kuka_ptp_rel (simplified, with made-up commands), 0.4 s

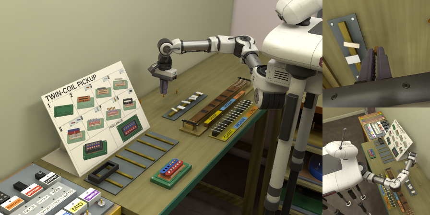R joints 54 104 -90 97 -77 88 -47, 763 -43 102, 1 0 -100, 100 0 1, 6. Torso joints 662. Base. Camera -175 1440 910, 48 -75 -45, -83 -55 3

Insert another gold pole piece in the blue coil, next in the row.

PTP_REL {A1 -2.94, A2 1.76, A3 1.46, A4 11.83, A5 1.43, A6 -2.00, A7 14.68}
GRIP(0.0)
